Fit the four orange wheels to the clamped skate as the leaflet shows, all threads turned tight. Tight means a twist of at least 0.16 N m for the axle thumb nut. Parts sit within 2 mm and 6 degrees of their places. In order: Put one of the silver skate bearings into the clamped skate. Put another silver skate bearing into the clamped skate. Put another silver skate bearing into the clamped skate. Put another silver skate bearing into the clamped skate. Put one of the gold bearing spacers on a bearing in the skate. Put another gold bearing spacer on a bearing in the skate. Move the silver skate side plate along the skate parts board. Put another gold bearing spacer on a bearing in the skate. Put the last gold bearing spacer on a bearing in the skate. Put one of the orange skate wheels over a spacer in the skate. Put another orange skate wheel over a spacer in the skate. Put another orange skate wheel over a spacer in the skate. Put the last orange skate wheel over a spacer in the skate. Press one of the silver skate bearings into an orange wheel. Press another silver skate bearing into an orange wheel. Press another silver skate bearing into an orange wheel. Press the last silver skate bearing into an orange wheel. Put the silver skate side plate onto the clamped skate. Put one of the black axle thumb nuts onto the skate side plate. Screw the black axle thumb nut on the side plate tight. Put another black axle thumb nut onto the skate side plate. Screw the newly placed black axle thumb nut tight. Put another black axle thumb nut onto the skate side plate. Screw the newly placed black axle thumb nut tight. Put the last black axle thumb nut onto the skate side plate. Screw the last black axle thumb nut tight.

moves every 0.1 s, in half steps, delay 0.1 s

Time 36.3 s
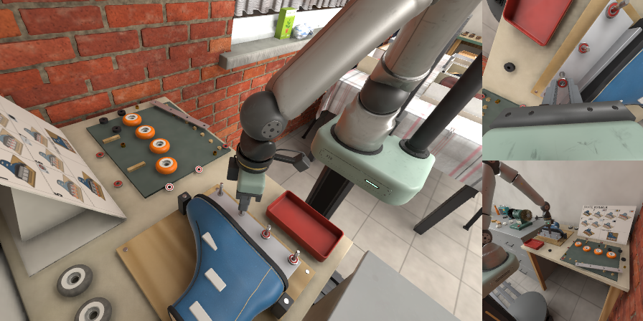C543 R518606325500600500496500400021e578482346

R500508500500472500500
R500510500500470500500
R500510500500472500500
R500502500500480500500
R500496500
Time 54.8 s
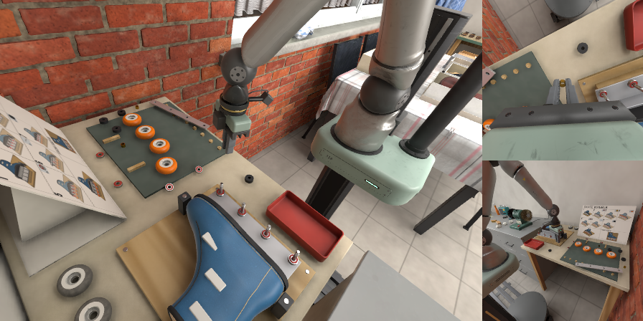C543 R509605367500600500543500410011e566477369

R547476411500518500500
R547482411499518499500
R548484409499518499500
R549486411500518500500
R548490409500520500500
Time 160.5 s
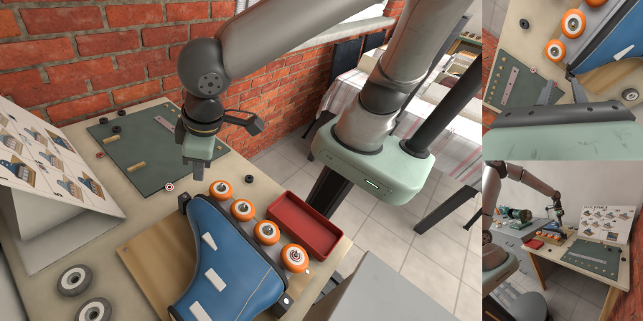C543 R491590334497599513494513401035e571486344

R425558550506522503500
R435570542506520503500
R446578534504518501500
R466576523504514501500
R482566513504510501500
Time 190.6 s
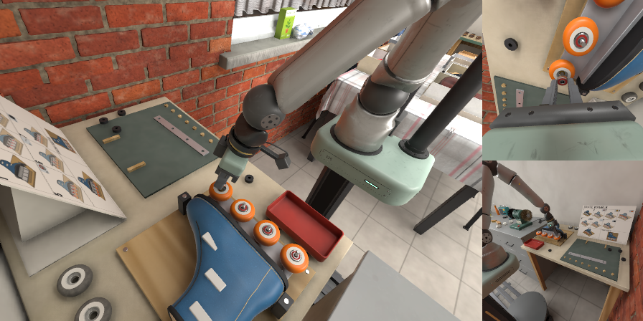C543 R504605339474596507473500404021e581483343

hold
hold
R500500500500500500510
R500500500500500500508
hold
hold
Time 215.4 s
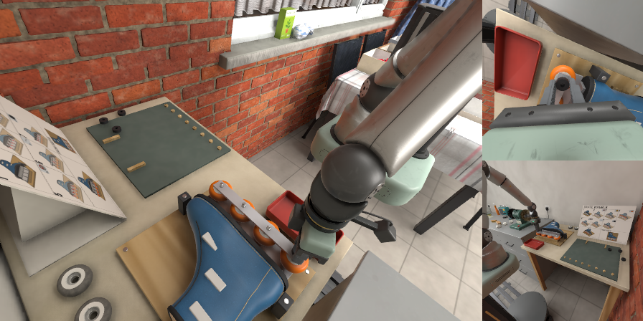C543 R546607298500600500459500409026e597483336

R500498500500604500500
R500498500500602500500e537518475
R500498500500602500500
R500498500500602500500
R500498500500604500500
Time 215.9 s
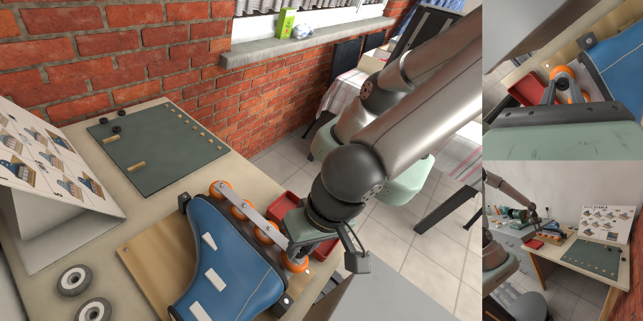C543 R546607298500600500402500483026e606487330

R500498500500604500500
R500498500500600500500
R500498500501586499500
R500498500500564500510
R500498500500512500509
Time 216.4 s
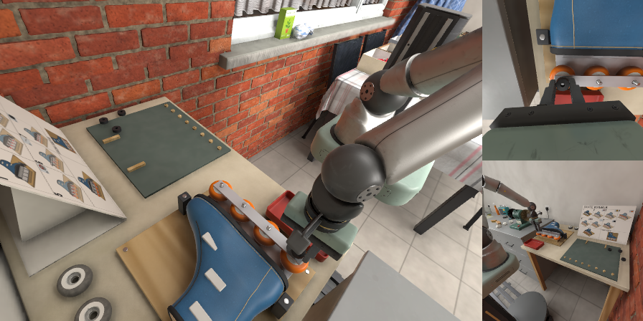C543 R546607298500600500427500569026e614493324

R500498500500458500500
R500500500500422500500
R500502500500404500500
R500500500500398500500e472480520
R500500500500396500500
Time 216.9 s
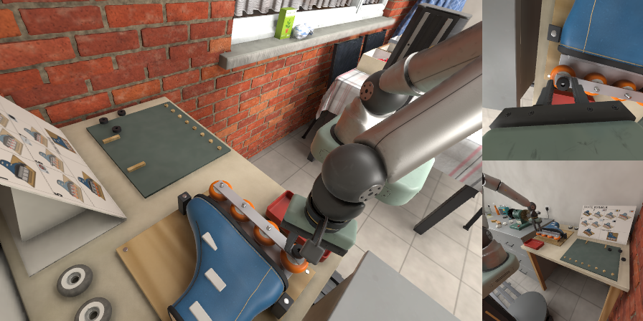C543 R546606298500600500407500536035e610490327

R500500500500396500500
R499500501500398500500
R500500500500398500500
R501500501500398500500
R500500500500398500500
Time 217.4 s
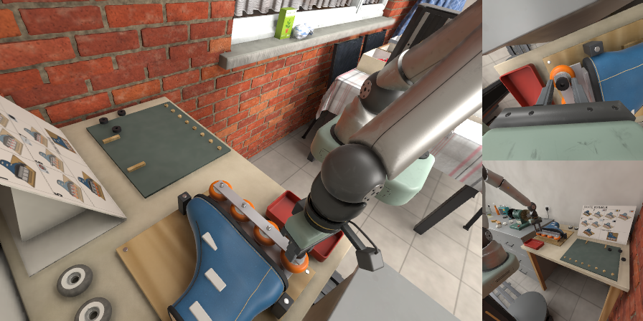C543 R546606298500600500418500442035e602485333

R500498500500398500500
R500500500500398500500
R500500500500398500500
R500500500500398500500
R500500500500398500500
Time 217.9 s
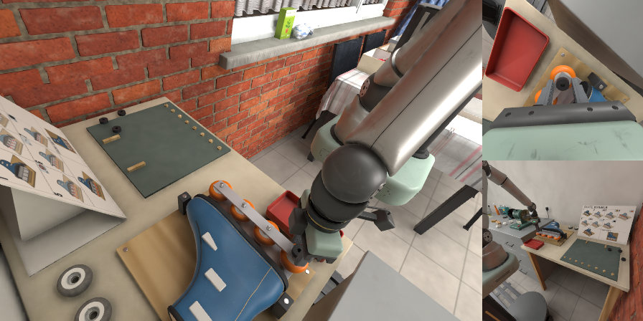C543 R546607298500600500502500400035e593482339

R500500500500398500500
R500500500500398500500
R500500500500398500500e479498516
R500500500500398500500
R500500500500398500500
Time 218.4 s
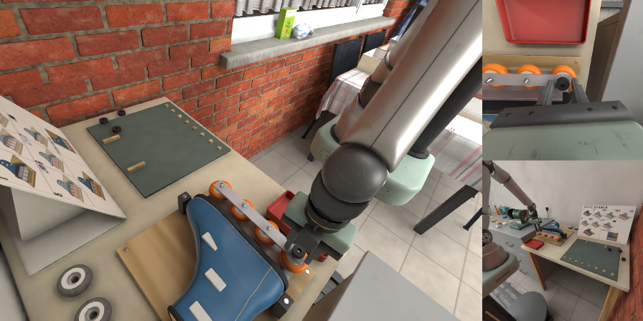C543 R546607298500600500584500445035e586480344

R499498501500398500500
R500500500500398500500
R500500500500398500500
R500500500500396500500
R500500500500398500500
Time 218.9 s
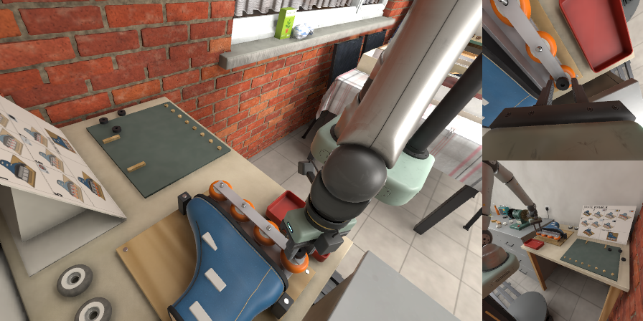C543 R546606298500600500592500539035e579480349

R500500500500398500500
R500500500500398500500
R500500500500398500500e480502511
R500500500500398500500
R500500500500398500500
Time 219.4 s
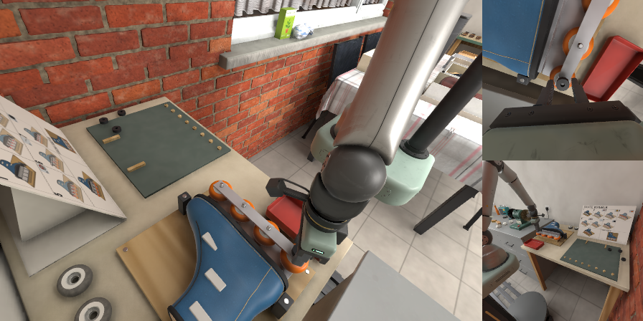C543 R546606298500600500519500598035e572481354

R499500501500398500500
R500502500500398500500
R501502501500400500500
R500500500500414500500
R500500500500432500500
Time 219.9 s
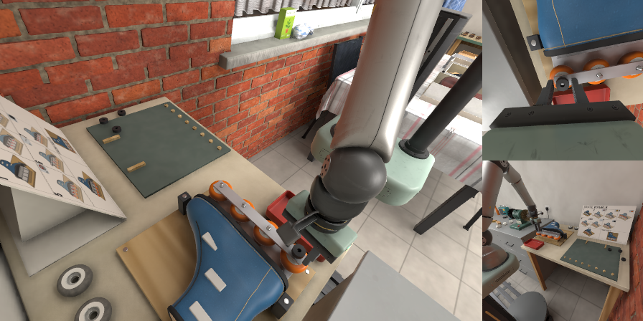C543 R546607298500600500430500571035e564482358

R500500500500462500500
R500500500500488500500
hold
hold
R500500500500528500487
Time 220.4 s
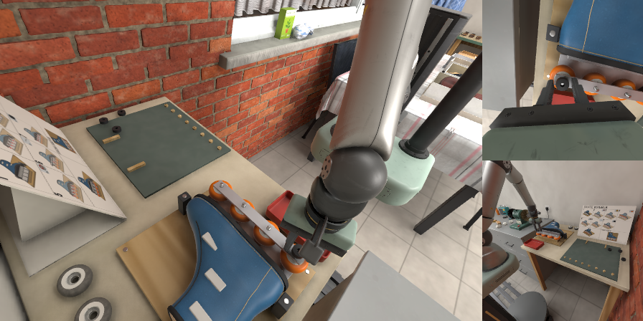C543 R546606298500600500411500545035e562483360

R500500500500558500500
R500500500500580500500
R500500500500596500500
R500500500500602500500
R500500500500602500500
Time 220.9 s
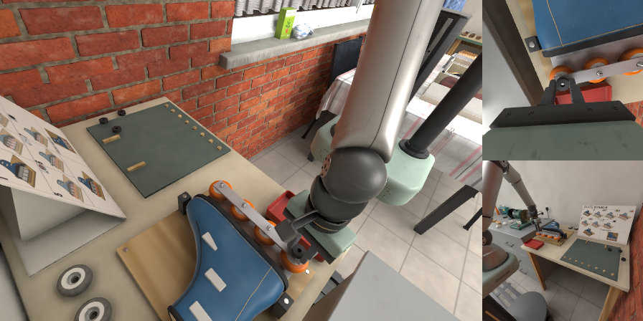C543 R546607298500600500450500586026e566482357

R500500500500602500500
R500498500500602500500
R500498500500604500500
R500498500500604500500
R500498500500602500500
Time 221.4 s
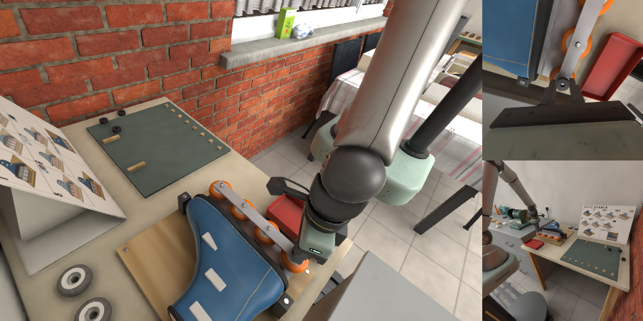C543 R546607298500600500543500590026e573481353

R500498500500602500500
R500498500500602500500
R500498500501602501500
R500498500501602501500
R500498500500604500500
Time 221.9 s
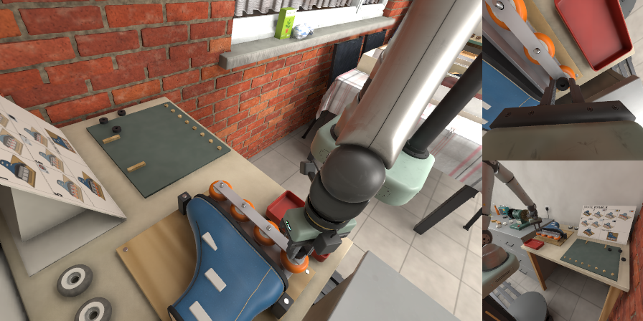C543 R546607298500600500599500515026e580480348

R500498500500604500500
R500498500500602500500
R500498500500602500500
R500498500500602500500
R500498500500602500500e533506479
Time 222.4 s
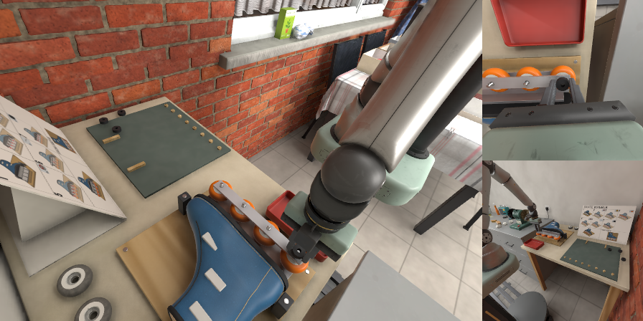C543 R546607298500600500568500426026e587481343

R500498500500602500500
R500498500500604500500
R500498500500602500500
R500498500500602500500
R500498500500602500500
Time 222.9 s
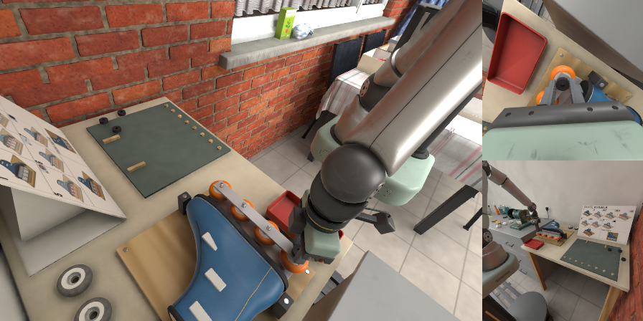C543 R546607298500600500477500403026e595482338

R500498500500602500500
R500498500500602500500
R500498500500604500500
R500498500500604500500
R500498500501602499500
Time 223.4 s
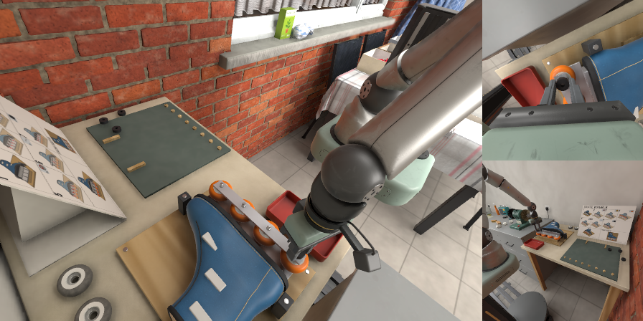C543 R546607298500600500406500465026e602486332

R500498500501602499500e537524472
R500498500500602500500
R500498500501600501500
R500498500501588501500
R500498500500564500510
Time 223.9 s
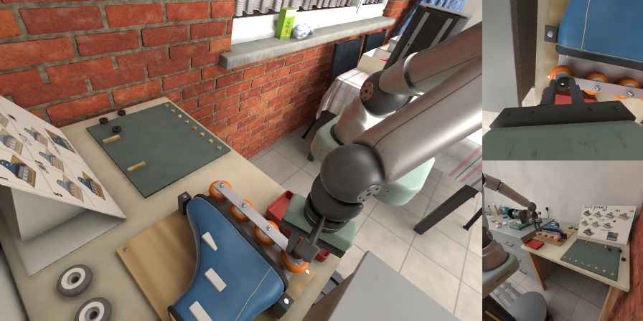C543 R546607298500600500418500557026e612492325

R500498500500510500500
R500498500501458501500
R500500500500422500500
R499500501500404500500
R499500501500398500500
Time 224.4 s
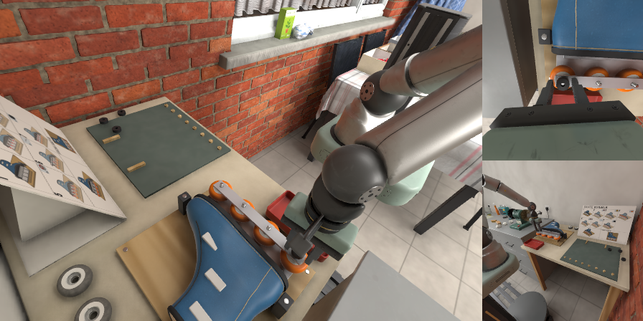C543 R546607298500600500415500553036e611491326

R501500501500398500500
R500500500500398500500
R500500500500398500500
R500500500500396500500
R500498500500396500500
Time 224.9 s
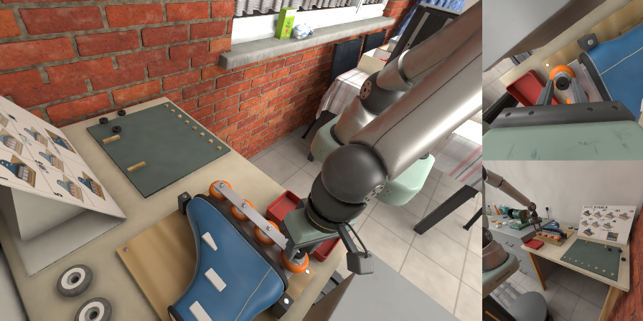C543 R546607298500600500408500460036e602486333

R500498500500398500500e476488518
R500500500500398500500
R500500500500398500500
R500500500500398500500
R500500500500398500500
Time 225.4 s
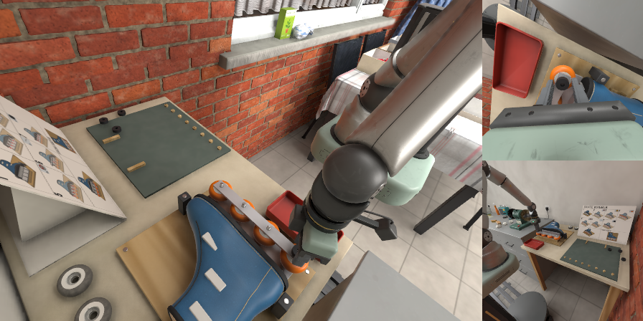C543 R546606298500600500482500402036e594482338

R500500500501398499500
R500500500501398499500
R500500500500398500500
R500500500500398500500
R500500500500398500500
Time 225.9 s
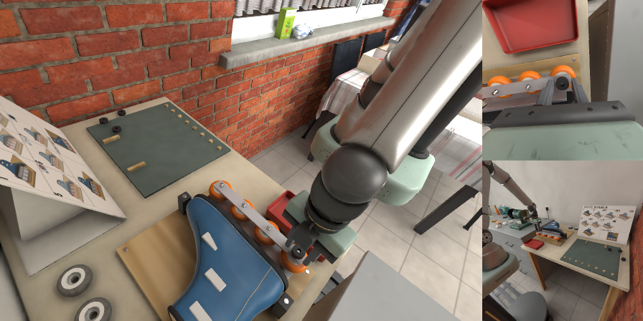C543 R546606298500600500571500430036e587481344

R500500500500396500500
R501500501500396500500
R500500500500398500500
R500500500500398500500e480500514
R500500500500398500500
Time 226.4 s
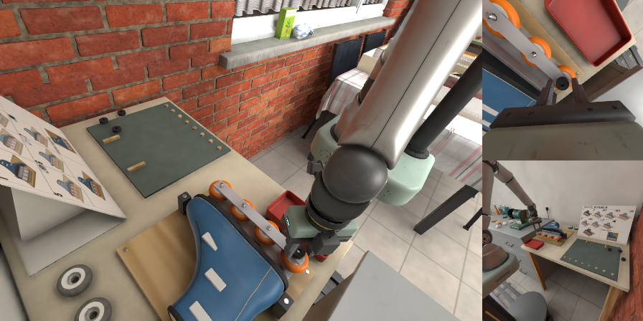C543 R546606298500600500598500520036e579480349

R500500500500398500500
R499500501501398499500
R500500500500398500500
R500500500500398500500
R500500500500398500500
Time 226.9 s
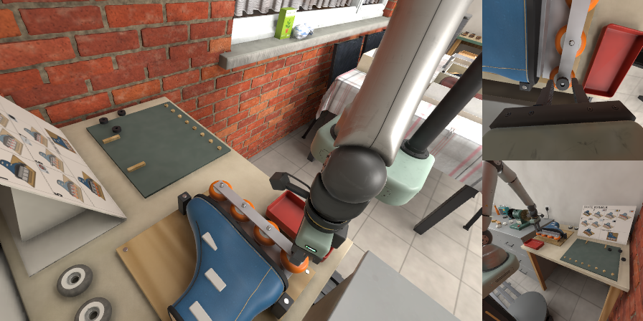C543 R546606298500600500538500592036e573481353

R500500500500398500500
R500500500500398500500
R500500500500398500500
R500500500500400500500
R500500500500412500500e479506513
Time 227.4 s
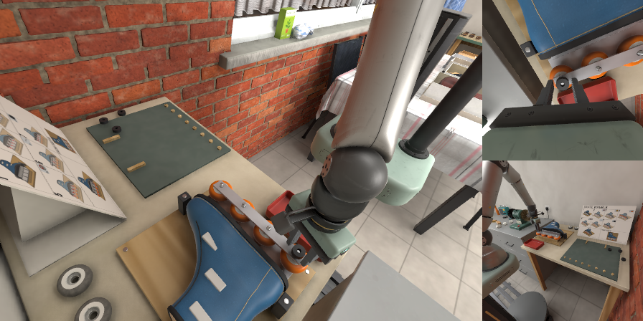C543 R546606298500600500445500583036e565482358

R500502500500432500500
R500502500500462500500e482508513
hold
hold
hold
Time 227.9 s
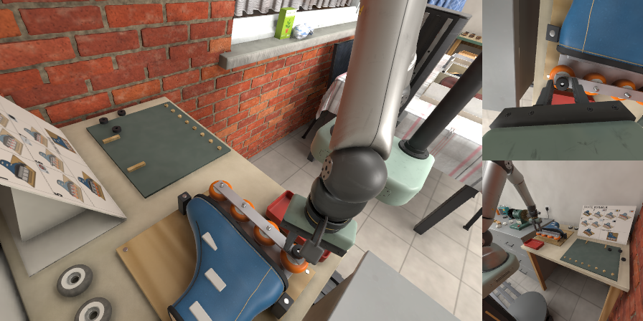C543 R546607299499600500411499545036e560484361

R500500500499528499486
R500500500499558499500
R500498500501580499500
R500498500501596499500
R500498500500602500500
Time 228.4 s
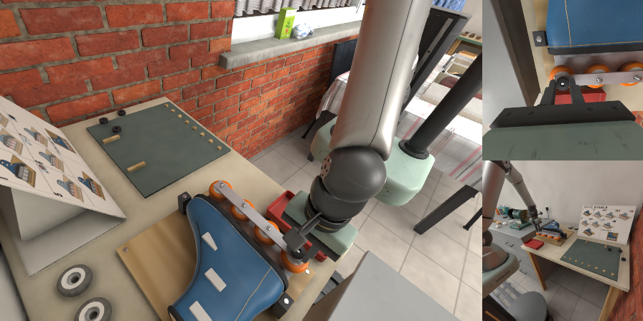C543 R546607298500600500434500575026e563483360

R500498500500602500500
R500498500500604500500
R500498500501604501500
R500498500501602501500
R500498500500602500500
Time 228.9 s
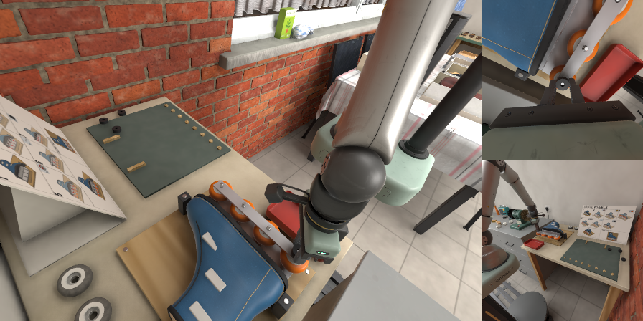C543 R546607298500600500525500597026e570481355

R500498500500602500500e531496480
R500498500500602500500
R500498500500604500500
R500498500500604500500
R500498500500602500500
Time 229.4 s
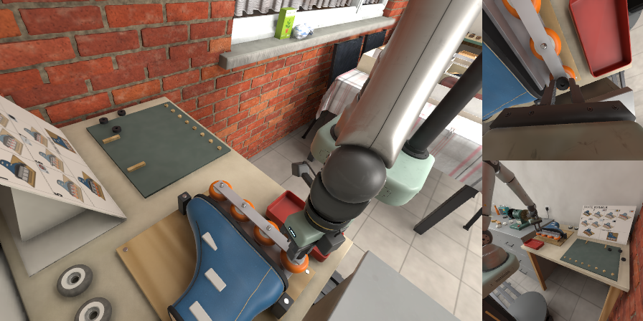C543 R546607298500600500594500533026e578480350

R500498500500602500500
R500498500500602500500
R500498500500602500500
R500498500500602500500
R500498500500602500500
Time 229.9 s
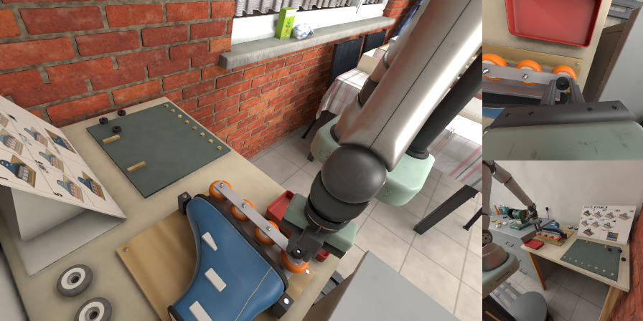C543 R546607298500600500581500441026e585480345

R500498500500602500500
R500498500500602500500
R500498500500604500500e533506479
R500498500500604500500
R500498500500602500500
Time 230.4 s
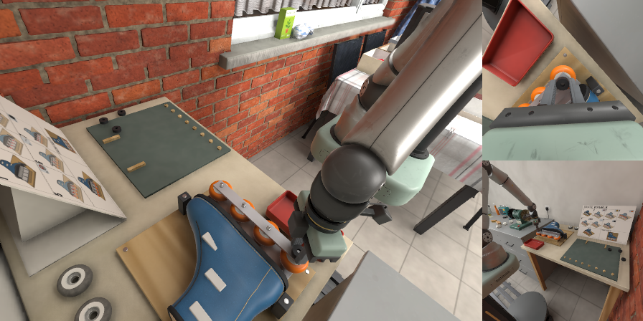C543 R546607298500600500496500400026e592482340

R500498500500602500500
R500498500500602500500
R500498500500602500500
R500498500500604500500
R500498500500604500500
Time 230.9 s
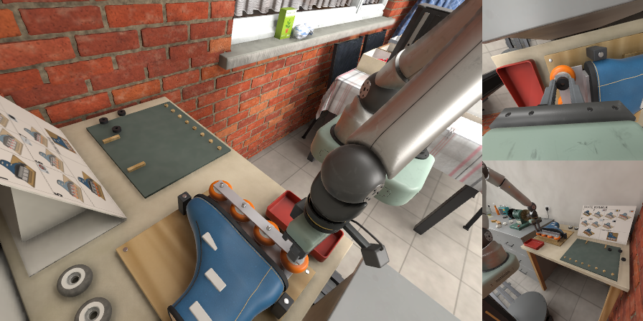C543 R546607298500600500415500447025e600485334

R500498500500602500500
R500498500500602500500e538520473
R500498500500602500500
R500498500500600500500
R500498500500588500500
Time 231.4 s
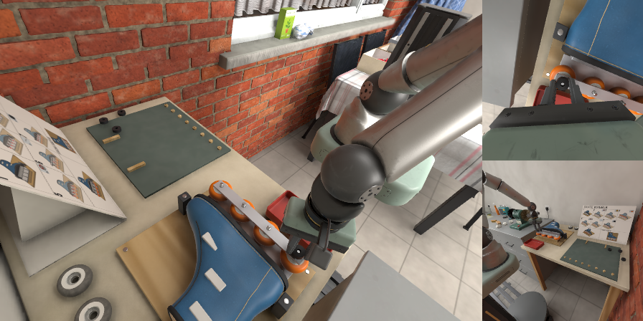C543 R546607298500600500409500541025e609490327

R500498500501564501510
R500498500501510501500
R500500500500458500500
R499500501500422500500
R500500500500404500500
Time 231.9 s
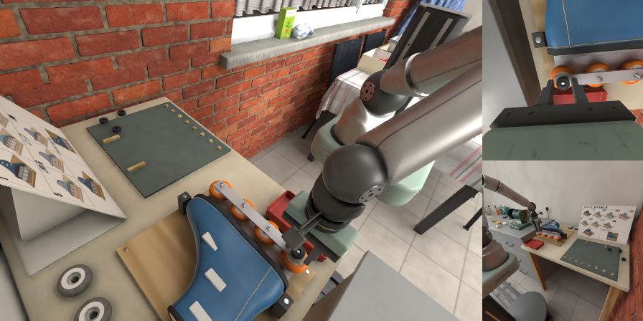C543 R546606298500600500425500567035e612492325

R501500501500398500500
R500500500500398500500
R500500500500398500500
R500500500500398500500
R500498500500398500500
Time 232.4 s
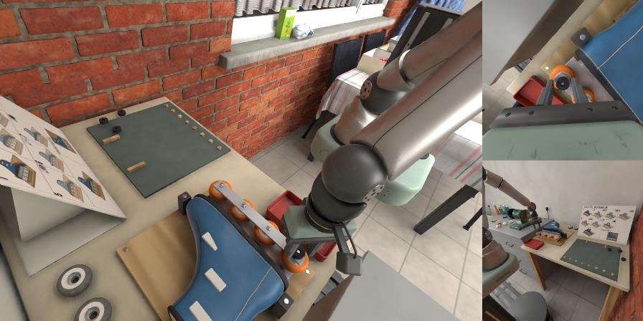C543 R546607298500600500402500478035e603486332

R500498500500396500500
R500500500500396500500
R500500500500398500500
R500500500500398500500
R500500500500398500500
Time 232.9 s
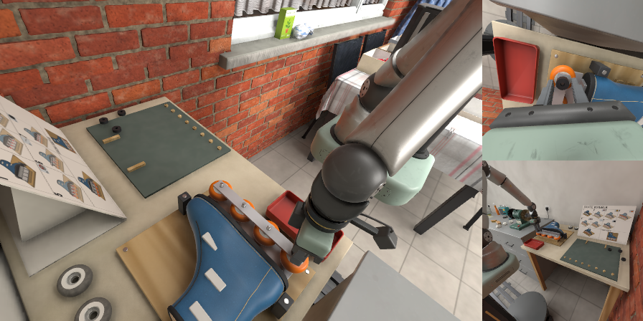C543 R546606298500600500463500407035e594482338

R500500500500398500500e477496514
R500500500500398500500
R500500500500398500500
R499500501500398500500
R500500500500396500500
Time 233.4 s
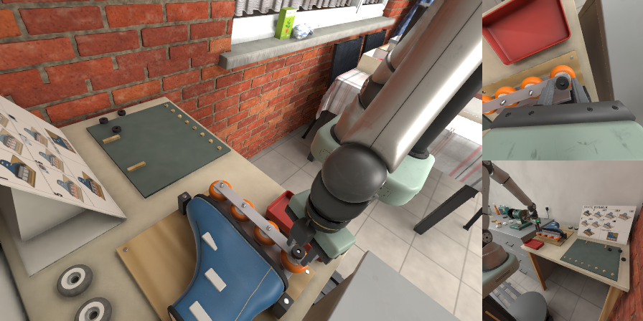C543 R546606298500600500556500417035e587481343

R500500500500396500500
R500500500500398500500
R500500500500398500500
R500500500500398500500
R500500500500398500500
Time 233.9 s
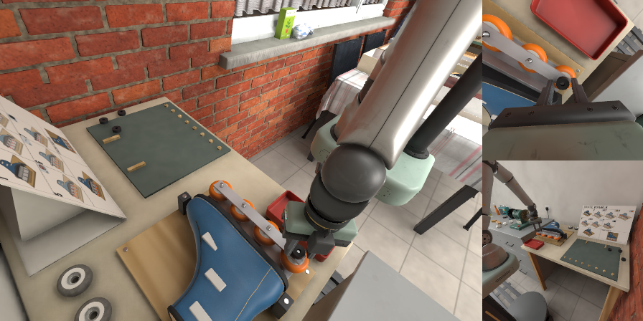C543 R546606298500600500600500501035e580480348

R500500500500398500500
R500500500500398500500
R500500500500398500500
R500500500500398500500
R500500500500398500500e480502514
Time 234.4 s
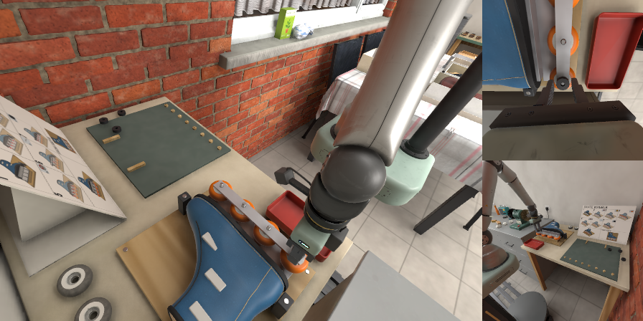C543 R546606298500600500555500583035e573481353

R500500500500398500500
R501500501500398500500
R500500503500398500500
R500500500500396500500
R499500499500400500500
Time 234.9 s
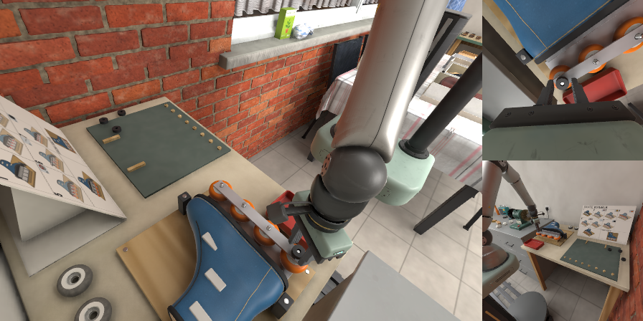C543 R546606299500600500462500593035e566482357

R500500500499414499500
R501502501499432499500
R500500500500462500500
R501500499500488500500
R500500500500498500500
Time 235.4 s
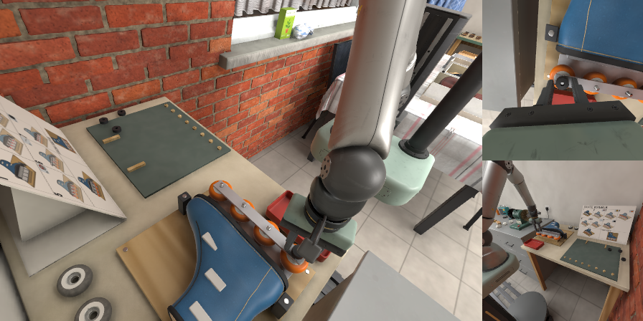C543 R546606299500600500411500546035e560484361

hold
R499500499500506500487
R501500499500528500500
R500500500500556500500
R500500500500582500500
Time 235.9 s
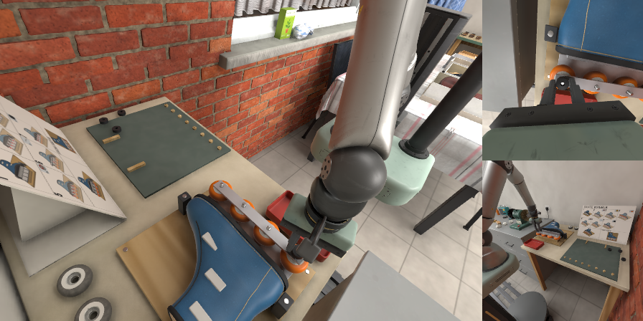C543 R546606298500600500415500553026e560484361

R500500500500598500500
R500500500500604500500
R500500500500606500500
R500500500500606500500
R500500500500606500500
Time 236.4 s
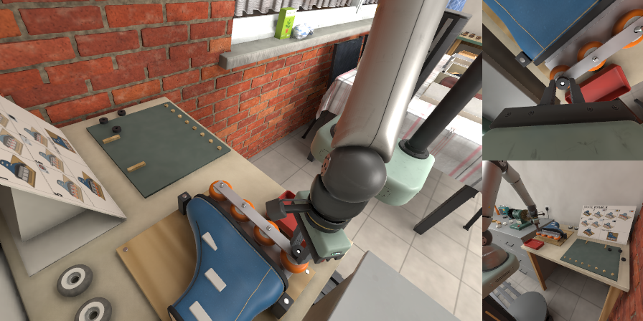C543 R546606298500600500489500599026e567482357

R500500500500606500500
R500500500500606500500e534496477
R500500500500606500500
R500500500500606500500
R500500500500606500500
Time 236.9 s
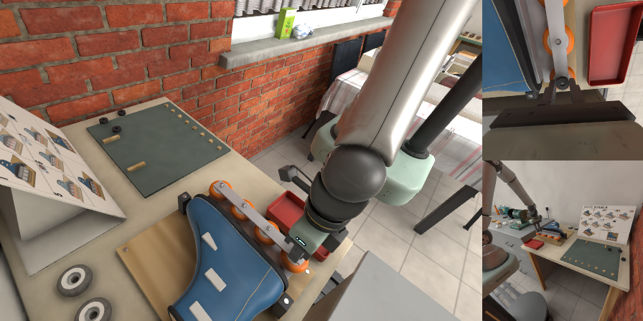C543 R546607298500600500578500562026e576480351

R500500500500606500500
R500500500501606499500
R500500500501606499500
R500498500500604500500
R500498500500604500500
